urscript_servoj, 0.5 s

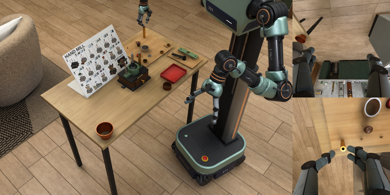R joints -42 70 54 105 -46 -64, 145 -735 139, 0 0 -100, 97 25 0, 30, tips 0 -24 145, 12 23 147, -12 23 147. L joints 7 36 132 30 -108 -58, 469 332 411, 44 8 -89, -18 98 0, 126, tips 0 75 145, 12 -74 147, -12 -74 147. Torso joints 920. Base. Camera 1069 952 1382, -33 -60 -73, -87 50 -2
servoj([-0.7408, 1.2204, 0.9452, 1.8367, -0.8055, -1.1213]) # right
rq_move(195) # right
set_thumb([0.000, -0.024, 0.145]) # right
set_index([0.012, 0.023, 0.147]) # right
set_middle([-0.012, 0.023, 0.147]) # right
servoj([0.1268, 0.6244, 2.3102, 0.5321, -1.8815, -1.0145]) # left
rq_move(0) # left
set_thumb([0.000, 0.075, 0.145]) # left
set_index([0.012, -0.074, 0.147]) # left
set_middle([-0.012, -0.074, 0.147]) # left
set_torso([0.920])
set_base([0.000, 0.000, 0.0000])

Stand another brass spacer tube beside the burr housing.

servoj([-0.4750, 1.0669, 0.7744, 1.6038, -0.8974, -1.1829]) # right
rq_move(214) # right
set_thumb([0.000, -0.019, 0.145]) # right
set_index([0.012, 0.018, 0.147]) # right
set_middle([-0.012, 0.018, 0.147]) # right
servoj([0.1265, 0.6254, 2.3102, 0.5330, -1.8807, -1.0138]) # left
